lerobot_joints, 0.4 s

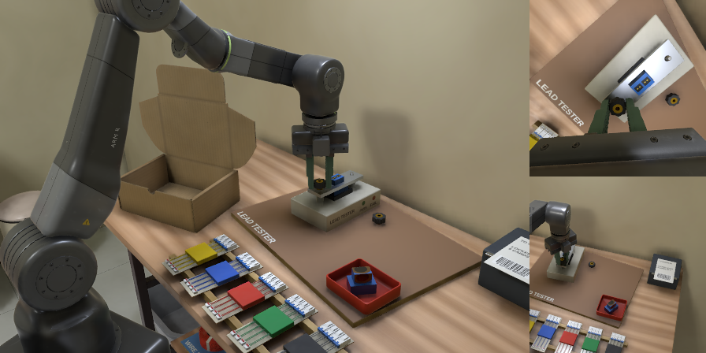R joints 18 37 74 0 69 -50, 549 -228 98, 0 0 -100, 53 -85 0, 25. Torso joints 343. Camera -302 -662 573, 75 50 -43, 54 -84 -5
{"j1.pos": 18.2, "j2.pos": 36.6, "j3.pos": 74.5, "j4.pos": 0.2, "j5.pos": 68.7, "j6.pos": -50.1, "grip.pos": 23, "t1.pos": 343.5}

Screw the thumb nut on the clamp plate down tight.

{"j1.pos": 18.2, "j2.pos": 36.7, "j3.pos": 74.4, "j4.pos": 0.3, "j5.pos": 69.1, "j6.pos": 1.9, "grip.pos": 17, "t1.pos": 343.5}
